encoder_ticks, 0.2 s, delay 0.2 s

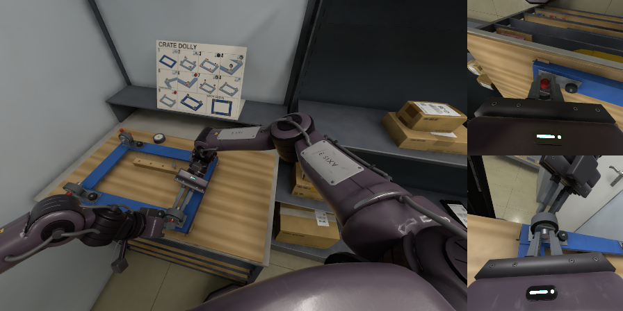R joints 80 11 -113 56 -49 67 -10, 453 56 81, -60 66 -46, 52 75 41, 16. L joints 65 61 -83 126 -55 -15 113, 397 98 84, 19 -44 -88, 54 79 -28, 17. Torso joints 771. Base. Camera 132 -26 641, 63 -23 -74, -34 -94 0
2963,2171,759,2690,1495,2812,1932,16,2783,2744,1103,3481,1423,1876,3339,17,771,0,0,2048

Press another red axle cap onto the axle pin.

2961,2173,763,2696,1495,2809,1933,0,2786,2735,1104,3473,1420,1877,3341,0,771,0,0,2048
